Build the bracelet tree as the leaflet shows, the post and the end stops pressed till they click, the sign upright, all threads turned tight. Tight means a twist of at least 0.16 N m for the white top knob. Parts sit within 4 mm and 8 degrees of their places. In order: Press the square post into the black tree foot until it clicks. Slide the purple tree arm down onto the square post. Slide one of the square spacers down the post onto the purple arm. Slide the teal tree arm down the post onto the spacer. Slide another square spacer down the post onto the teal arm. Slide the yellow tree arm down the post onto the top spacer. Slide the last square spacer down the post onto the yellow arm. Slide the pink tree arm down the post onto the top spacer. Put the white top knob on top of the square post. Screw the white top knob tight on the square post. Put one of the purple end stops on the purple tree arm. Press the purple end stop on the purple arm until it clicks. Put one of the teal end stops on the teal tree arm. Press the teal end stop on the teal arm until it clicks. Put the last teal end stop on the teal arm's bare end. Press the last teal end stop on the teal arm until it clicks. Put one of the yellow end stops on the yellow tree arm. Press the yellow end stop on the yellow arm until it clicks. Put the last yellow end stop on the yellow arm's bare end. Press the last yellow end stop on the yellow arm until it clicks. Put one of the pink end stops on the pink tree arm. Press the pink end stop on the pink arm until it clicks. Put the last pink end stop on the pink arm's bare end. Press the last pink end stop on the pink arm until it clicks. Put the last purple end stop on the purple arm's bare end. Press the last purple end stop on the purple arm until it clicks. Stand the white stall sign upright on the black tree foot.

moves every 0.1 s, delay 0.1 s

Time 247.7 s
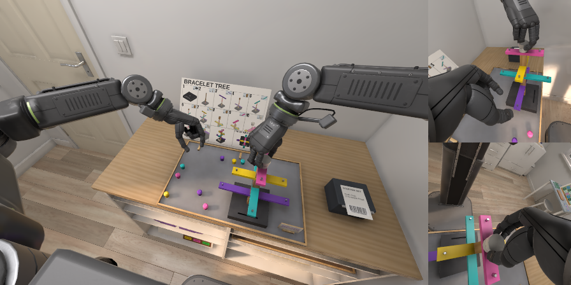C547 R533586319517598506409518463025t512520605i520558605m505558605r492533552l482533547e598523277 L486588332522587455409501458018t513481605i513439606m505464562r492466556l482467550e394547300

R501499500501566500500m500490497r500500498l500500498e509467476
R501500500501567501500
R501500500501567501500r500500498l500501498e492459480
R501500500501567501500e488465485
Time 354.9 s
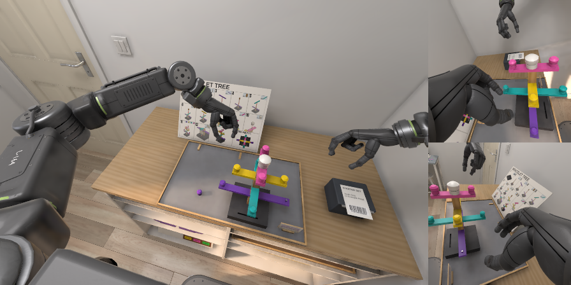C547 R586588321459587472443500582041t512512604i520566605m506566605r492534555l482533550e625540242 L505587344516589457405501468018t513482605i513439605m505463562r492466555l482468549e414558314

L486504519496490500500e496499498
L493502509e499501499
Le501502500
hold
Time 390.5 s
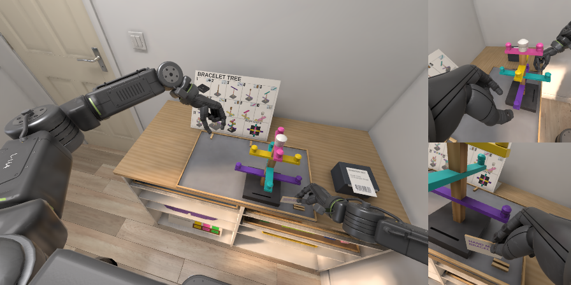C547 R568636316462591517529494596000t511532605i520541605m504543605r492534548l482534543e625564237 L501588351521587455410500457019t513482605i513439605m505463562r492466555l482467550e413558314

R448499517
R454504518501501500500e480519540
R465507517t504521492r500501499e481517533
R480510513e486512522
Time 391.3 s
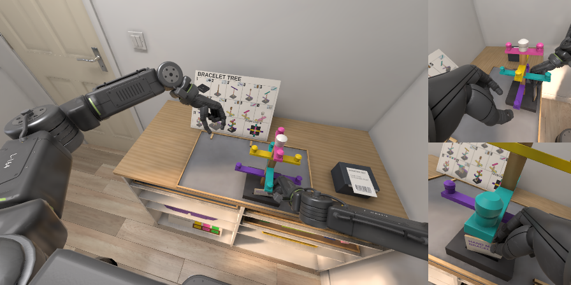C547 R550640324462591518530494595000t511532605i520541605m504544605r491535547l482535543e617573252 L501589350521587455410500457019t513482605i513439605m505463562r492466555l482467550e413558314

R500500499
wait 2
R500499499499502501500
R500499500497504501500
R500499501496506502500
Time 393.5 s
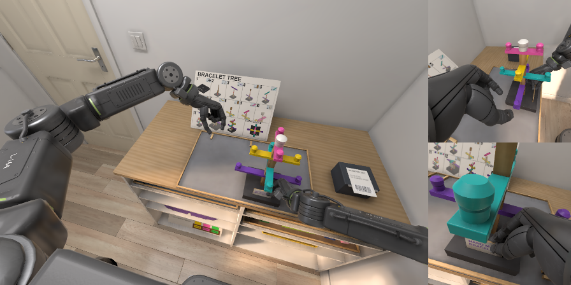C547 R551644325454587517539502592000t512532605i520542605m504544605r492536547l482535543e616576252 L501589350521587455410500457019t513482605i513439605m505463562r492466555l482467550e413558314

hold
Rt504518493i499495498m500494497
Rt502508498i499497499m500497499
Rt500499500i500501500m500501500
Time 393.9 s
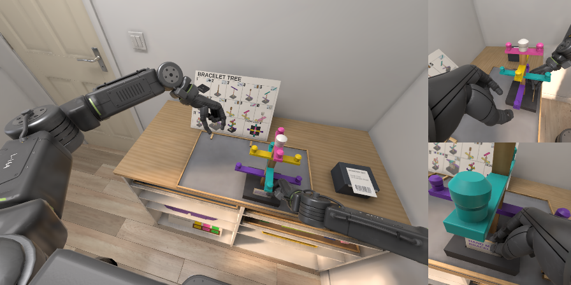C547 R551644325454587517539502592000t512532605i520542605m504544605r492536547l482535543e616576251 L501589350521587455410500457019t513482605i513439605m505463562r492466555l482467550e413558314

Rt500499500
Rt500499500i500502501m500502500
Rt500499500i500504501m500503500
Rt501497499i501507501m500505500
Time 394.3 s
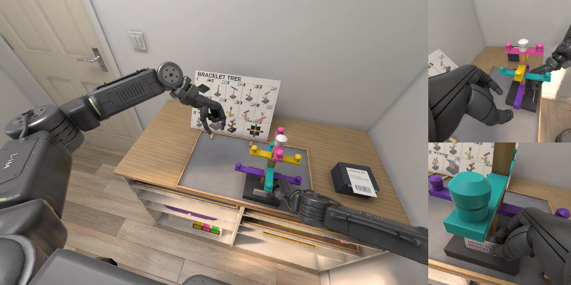C547 R551644325454587517539502592003t512529605i519543606m504546605r492536547l482535543e616576251 L501589350521587455410500457019t513482605i513439605m505463562r492466555l482467550e413558314

Rt501493499i501514500m500508500r500500503l501498502
Rt501495499i500508499m500506500r500499503l500498504
Rt500498500i500509500m501503500r500498506l500499503
Ri500503499m501501500l500500502
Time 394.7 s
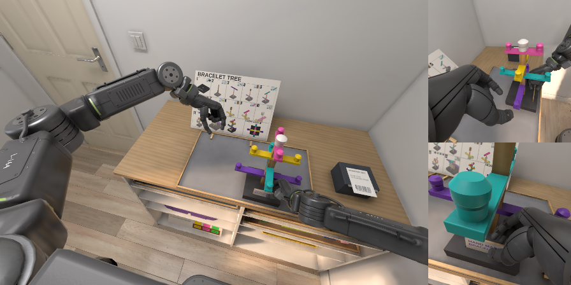C547 R551644325454587517539502592015t512524604i520551606m504553605r492535550l482533546e616576251 L501589350521587455410500457019t513482605i513439605m505463562r492466555l482467550e413558314

Rt500501500m501501500r500500503l500500501
R500499499r500500502l500500501
R502495498m500502500r500500502l500500501
R505489495500499500500t500498500i500501500m500504500l500500501e506489498
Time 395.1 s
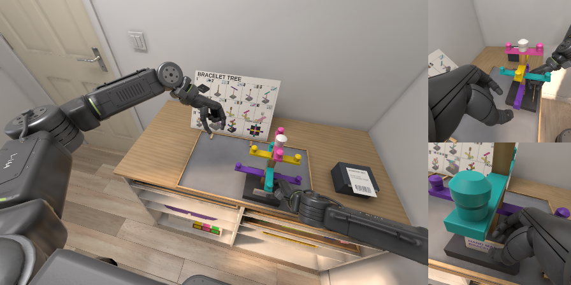C547 R551644324454587517539502592016t512525604i520554605m505553605r492534554l482533547e616576251 L501589350521587455410500457019t513482605i513439605m505463562r492466555l482467550e413558314

R511476488500494499500t500493500i500507500m500510500l500500501e514476491
R517463479499488498500m500511500l501500501
R523450472498481497500m501511500l501500501
R525444466497476496500m500506500l500500501
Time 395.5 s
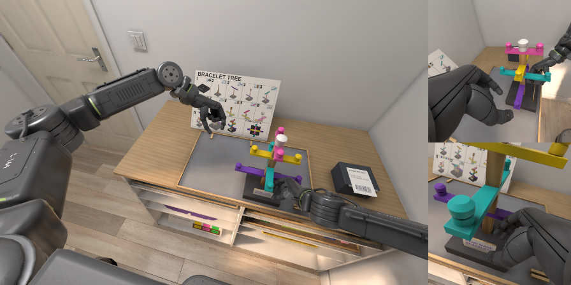C547 R556634319454588512529502596031t512519605i520560605m505563605r492534555l482533549e622566246 L501588350521587455410500457019t513482605i513439605m505463562r492466555l482467550e414558314

R529440469497476496500m500499500l500500502
R534439476497479497500m500497500
R540439488498485499500m500496500
R546439499500490501500
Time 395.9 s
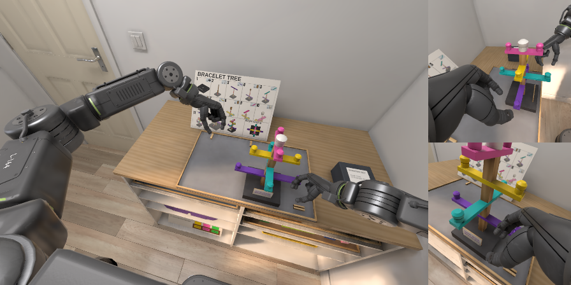C547 R565617311457590499508504600031t512518604i520561605m506562605r492534555l482533550e627552235 L501588351521587455410500457019t513482605i513439605m505463562r492466555l482467550e413558314

R552442511501492504500
R556446521502493506500
R557453529503490506500
R554461533503488505500e498491518
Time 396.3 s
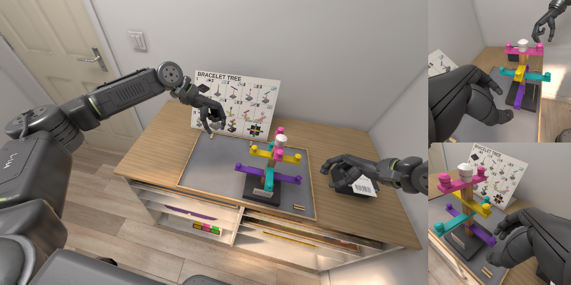C547 R582599315453588496499504600030t512518604i520561605m505560605r492534555l482533550e629545224 L501588351521587455410500457019t513482605i513439605m505463562r492466555l482467550e413558314

R544469530503487504500
R533477523502489502500
R519485513502492501500
hold
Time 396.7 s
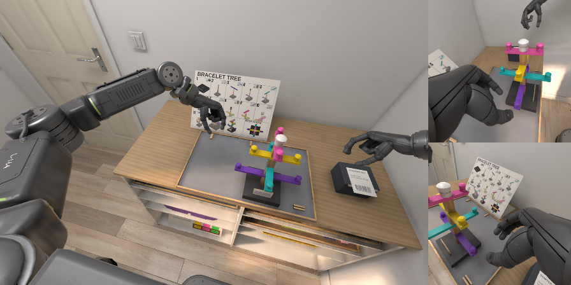C547 R598589324450586491484500599030t512518604i520561605m505560605r492534555l482533550e627542231 L501589350521587455410500457019t513482605i513439605m505463562r492466555l482467550e413558314

hold
hold
hold
hold
hold
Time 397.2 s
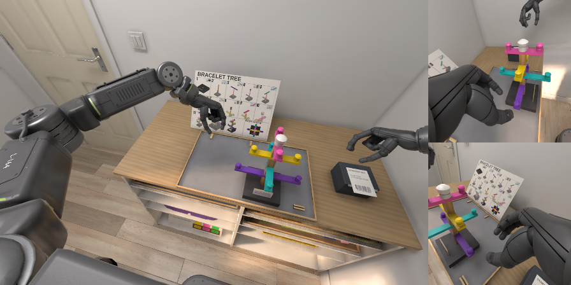C547 R598588325451587491482500598030t512518604i520561605m505560605r492534555l482533550e627542232 L501588350521587455410500457019t513482605i513439605m505463562r492466555l482467550e413558314

hold
hold
hold
R498499499
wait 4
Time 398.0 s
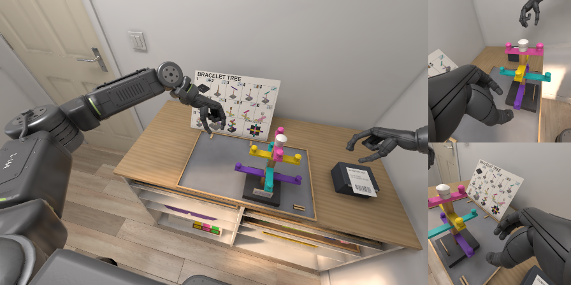C547 R598588325451587491482500598030t512518604i520561605m505560605r492534555l482533550e627542232 L501588350521587455410500457019t513482605i513439605m505463562r492466555l482467550e413558314

hold
hold
hold
hold
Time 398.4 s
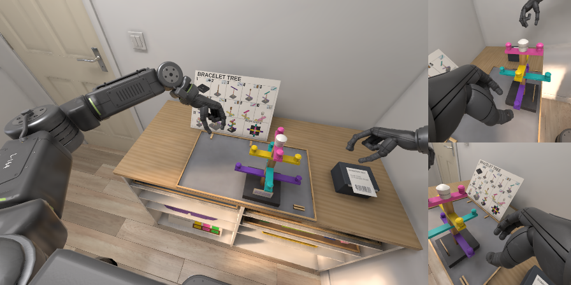C547 R598588325451587491482500598030t512518604i520561605m505560605r492534555l482533550e627542232 L501588350521587455410500457019t513482605i513439605m505463562r492466555l482467550e413558314

hold
hold
hold
hold
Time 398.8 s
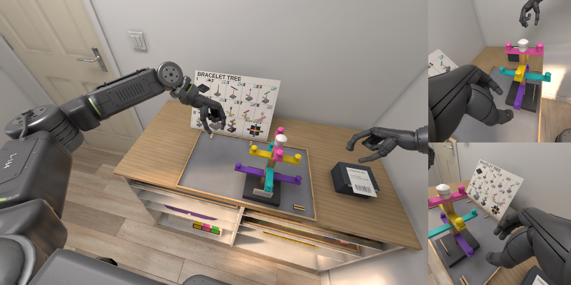C547 R598588325451587491482500598030t512518604i520561605m505560605r492534555l482533550e627542232 L501588350521587455410500457019t513482605i513439605m505463562r492466555l482467550e413558314

done
